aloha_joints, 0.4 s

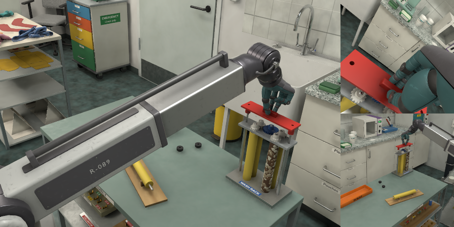R joints -9 104 227 5 -67 -7, 830 156 308, 0 1 -100, 96 27 0, 7, tips 15 36 121, 23 58 122, 7 58 123, -8 28 66, -17 30 58. Torso joints 686. Base. Camera 147 -568 818, 37 79 -49, 91 -41 2
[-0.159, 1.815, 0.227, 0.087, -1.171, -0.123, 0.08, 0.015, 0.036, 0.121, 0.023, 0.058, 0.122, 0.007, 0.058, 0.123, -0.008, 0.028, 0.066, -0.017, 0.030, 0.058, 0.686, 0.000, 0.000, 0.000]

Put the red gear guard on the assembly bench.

[-0.158, 1.841, 0.232, 0.086, -1.197, -0.121, 0.00, 0.016, 0.049, 0.116, 0.022, 0.054, 0.121, 0.006, 0.050, 0.119, -0.008, 0.029, 0.064, -0.017, 0.031, 0.057, 0.687, 0.000, 0.000, 0.000]
